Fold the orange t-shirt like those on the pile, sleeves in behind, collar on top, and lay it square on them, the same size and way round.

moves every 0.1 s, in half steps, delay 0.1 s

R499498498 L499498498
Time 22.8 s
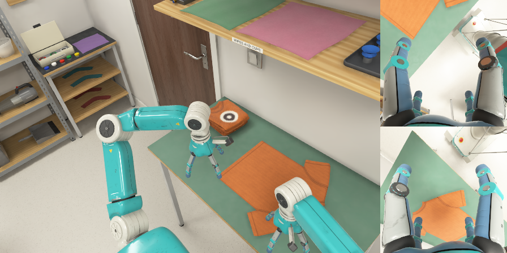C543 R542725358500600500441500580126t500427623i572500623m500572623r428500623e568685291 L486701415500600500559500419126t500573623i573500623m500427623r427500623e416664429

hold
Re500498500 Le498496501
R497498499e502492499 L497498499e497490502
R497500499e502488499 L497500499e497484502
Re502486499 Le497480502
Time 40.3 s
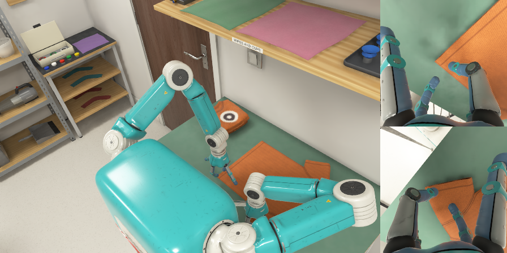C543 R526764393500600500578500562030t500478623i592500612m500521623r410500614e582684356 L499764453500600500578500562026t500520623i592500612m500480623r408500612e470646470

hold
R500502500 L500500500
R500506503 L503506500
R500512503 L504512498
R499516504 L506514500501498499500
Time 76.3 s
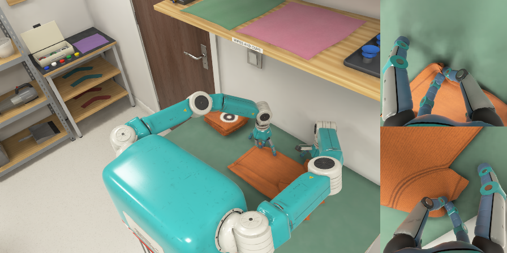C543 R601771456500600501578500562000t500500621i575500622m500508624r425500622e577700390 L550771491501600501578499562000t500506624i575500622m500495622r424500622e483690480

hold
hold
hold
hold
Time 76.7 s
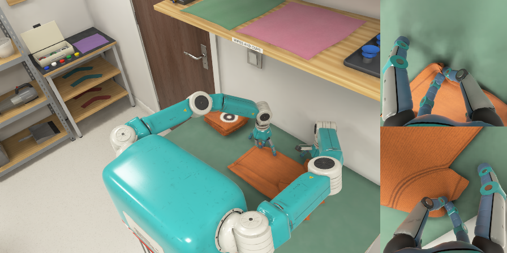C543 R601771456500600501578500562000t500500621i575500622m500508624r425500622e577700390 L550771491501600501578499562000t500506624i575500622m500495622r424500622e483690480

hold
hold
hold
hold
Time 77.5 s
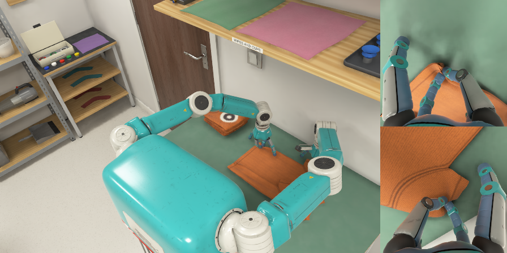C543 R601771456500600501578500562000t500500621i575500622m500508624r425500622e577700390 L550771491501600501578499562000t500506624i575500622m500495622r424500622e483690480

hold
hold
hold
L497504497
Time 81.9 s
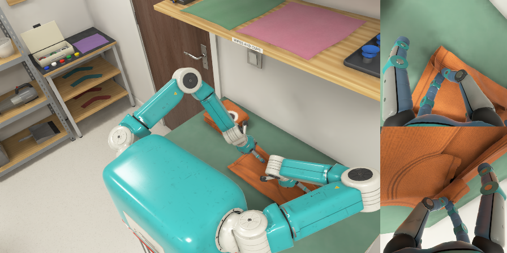C543 R569761429542585531567448553000t500502621i575500622m500509624r425500622e590684365 L538766482543585531577447536000t500503623i575500622m500495622r425500622e476662483

R496504496
hold
L499496499
hold
hold
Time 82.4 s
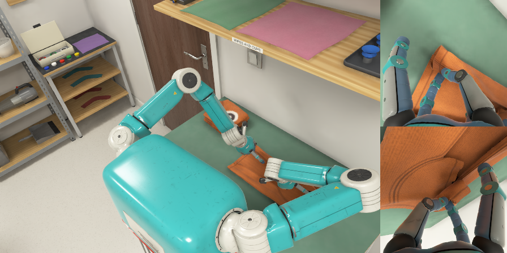C543 R568762429543585531566447553000t500502621i575500622m500509624r425500622e590685365 L538766482543584532577447535000t500503623i575500622m500495622r425500622e475663484

hold
hold
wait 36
R497498497 L496498499
R497500497 L494498497
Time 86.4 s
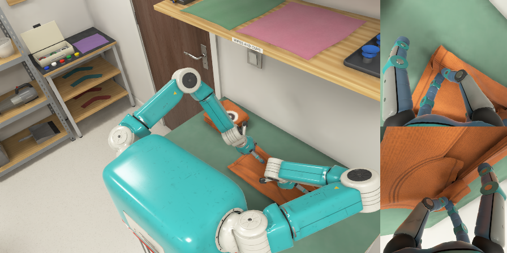C543 R568762429543585531566447553000t500501621i575500622m500509624r425500622e590685365 L538766482544584532577447535000t500503623i575500622m500495622r425500622e475663485

R497502497 L493498496
R496502496501498499500 L494498494501500499500
R496502496 L494500494
R496502496 L492500494
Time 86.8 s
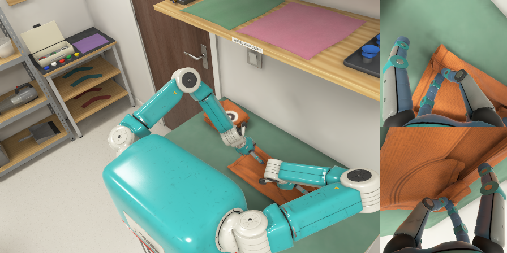C543 R567763428543585532566447554000t500501621i575500622m500509624r425500622e590686365 L537766481544584532577446535000t500503623i575500622m500495622r425500622e475664485

R494504497 L490500493
R493504496500500497500 L490500493
R494504494 L490500493
R496504496 L490500493
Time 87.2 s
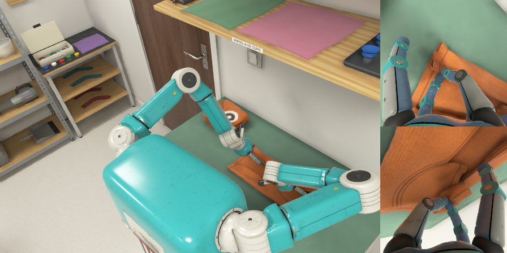C543 R567764428544584532565446553000t500501621i575500622m500509624r425500622e590687366 L535767480544584532577446535000t500503623i575500622m500495622r425500622e474664486

R496504496 L490500493
R496504496 L492500491
R494502497 L493500493
R494502497501500499500 L492500494
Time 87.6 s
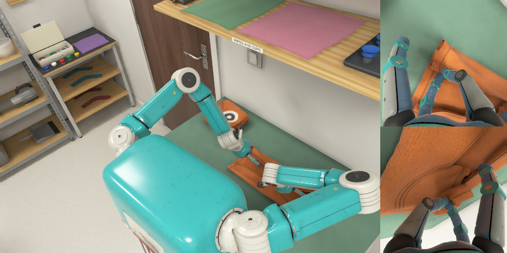C543 R566765427544584532565446553000t500502621i575500622m500509624r425500622e590688366 L533767478544584532577446535000t500503623i575500622m500495622r425500622e474664486

R496500496 L493500496
R497500497 L496498496
hold
R499498499
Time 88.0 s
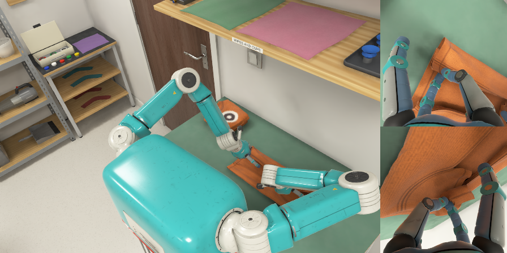C543 R565766427544584532565445553000t500502621i575500622m500509624r425500622e590689366 L532768478544584532577446535000t500503623i575500622m500495622r425500622e474665486

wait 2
L497498497
R497498497 L496498496e503496494
R496498496 L494498494
R496496496 L493498493
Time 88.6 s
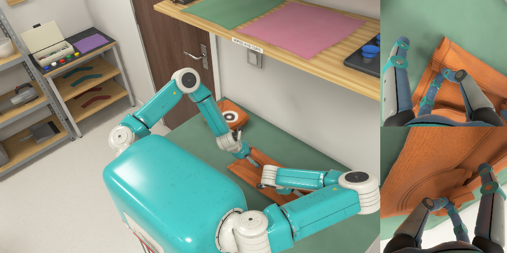C543 R565766427544584532565445553000t500502621i575500622m500509624r425500622e590689366 L532768477544584532577446535000t500503623i575500622m500495622r425500622e475664485

R496496496 L492500494
R496496496 L492500494
L493498496
R497498497 L494498494
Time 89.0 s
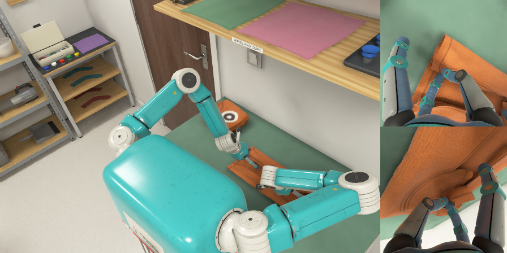C543 R565766426544584532565445553000t500501621i575500622m500509624r425500622e590689366 L531768476544584532577446535000t500503623i575500622m500495622r425500622e474664486

hold
hold
hold
R497496500499500504500t500522480i502500499m500461462r498500499 L499496499499498501500t500473476i502500499m500536464r498500499
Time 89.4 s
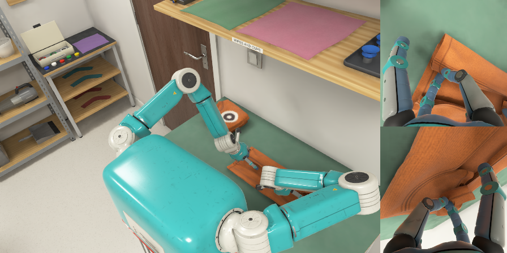C543 R564766426544584532565445553000t500501621i575500622m500509624r425500622e590689366 L530768475544584532577446535000t500503623i575500622m500495622r425500622e474665486

R497494500497500506500t500506492i509500495m500477481r489500494 L499494499497498503500t500488489i510500494m500520483r490500495
R499494499497500506500t500486501i517500490m500502496r486500492e499486501 L500494500497498503500t500508498i512500494m500496497r488500494
R499494499497500506500t500479502m500512499r482500489e499486501 L499494501497500503500t500515500i518500488m500487501r482500488
R497494500497500506500t500478503i511500492m500515500e500496497 L497494500497500503500t500516501i513500491m500484502
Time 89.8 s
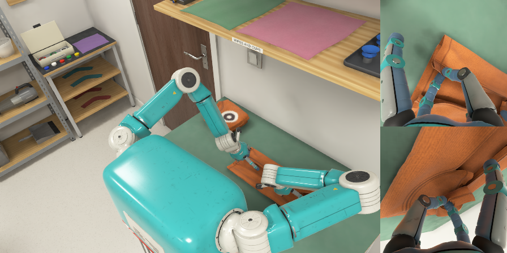C543 R564766426541586530567449554005t500491621i588500615m500509621r413500616e590687366 L530768476542586531577449537004t500510621i588500616m500493620r413500616e474664486

R496494499496500507500i508500494r491500493e499496499 L499492499496498504500i506500495
R496496496496500507500t500495501m500506501e499496499 L500494497496498504500t500504501i503500497m500494501r495500495
R496498496496500507500 L499496499494498506500t500499500i503500497m500499500r497500497
R496498496494500508500t500502500 L496496499494498506500i502500498r497500497
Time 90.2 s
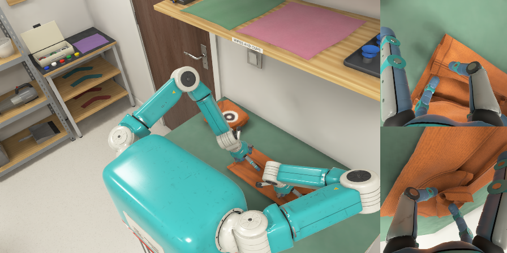C543 R563766425536589527570455556030t500478623i596500609m500521623r405500609e590686365 L530768475538588528579453540027t500520623i591500613m500480623r407500611e474662485

R492496494493500510500 L497494497494496506500
R489496491493500510500 L494494494494496508500
R487496490493500510500 L494494494494498508500e496498504
R486498489493500510500 L493494493493498507500i504500497e491504514
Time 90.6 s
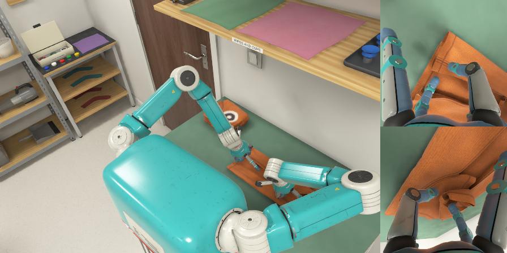C543 R561765424529593522573463558029t500479623i596500609m500521623r404500609e590685364 L529767474533591525580459544025t500519623i590500614m500481623r407500612e474661485

R485498487493500510500 L490496493493496507500e491504514
R483500486493500510500 L490494493493496507500
R483500483493500510500 L490494490493496507500i503500497
R483498486493500510500 L490494490493496507500i503500497
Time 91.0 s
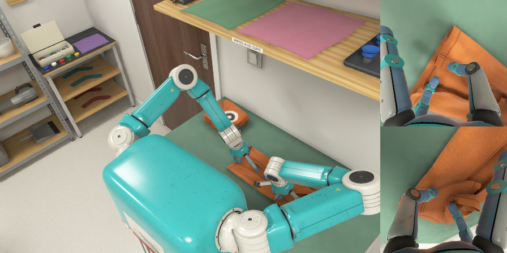C543 R558766421523596517575471560029t500479623i596500609m500521623r404500609e591685363 L527766473527594520581466548025t500519623i593500611m500481623r407500612e472661487

R483496486493500510500 L489494491493498507500i503500497
R485498487493500510500 L490494493493498507500i502500498
R487498487493500510500 L490494493493496507500
R489496489494500508500 L490494493494496508500
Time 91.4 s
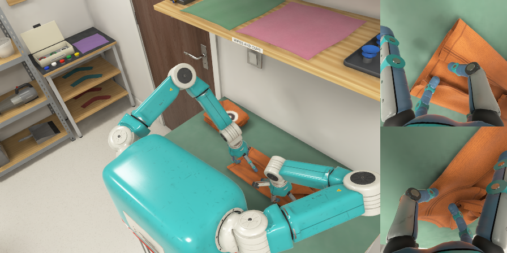C543 R555766418515598512577480561029t500479623i596500609m500521623r404500609e591684362 L525766471522596516582473551025t500519623i592500612m500481623r407500612e471661488

R489494489494500508500 L492492491494496508500i502500498
R489492489493500507500 L492488491493496507500i502500498
R492488489494500506500 L490484490491496508500i502500498
R493482490496500507500 L492482489493494510500
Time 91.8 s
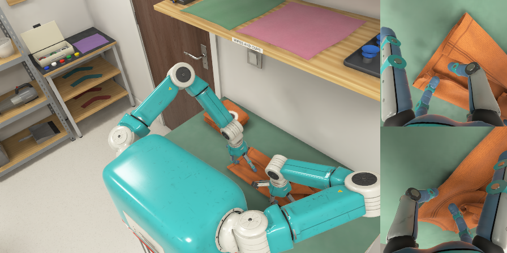C543 R552765416510599508577487562029t500479623i596500609m500521623r404500609e591684361 L523764469515598511581481555025t500519623i591500613m500481623r407500612e470661489

R492478489496500507500 L493478487493494510500
R493476487496500507500 L492476489494496508500i504500497
R493472487496500507500 L492474489494496508500
R494470489496500507500 L493472487491494508500
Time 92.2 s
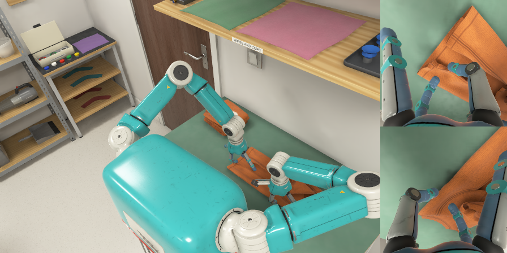C543 R551760413505600504578494562029t500479623i596500609m500521623r404500609e591681359 L521760467508599507580490559025t500519623i592500613m500481623r407500612e468660490

R497468489494500506500 L493470487491494508500i503500497
R497468489494500506500 L490470487493496510500i503500497
R496468490496500507500 L492472486494496508500i503500497
R497478491 L496482490i502500498
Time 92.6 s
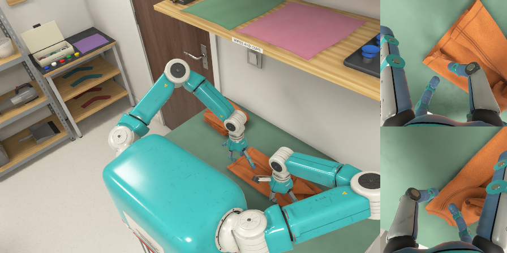C543 R550754411500600501578499562029t500479623i596500609m500521623r404500609e591677356 L519754464501600501578498562025t500519623i593500612m500481623r407500612e466658491

R499490496499500501500 L499490496499498501500
hold
Li502500498
R500498500 Li502500498
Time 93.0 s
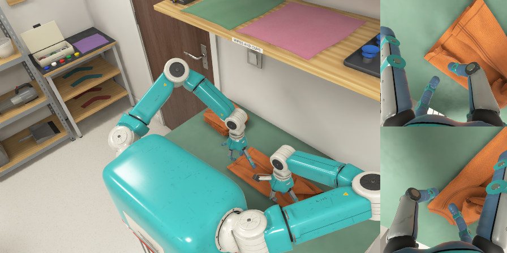C543 R550753410499600500578500563029t500479623i596500609m500521623r404500609e591677355 L519753464500600500578499563025t500519623i592500613m500481623r407500612e466658491

R508498506 Li502500498
R518498510e497494503
R530498516
R537498520
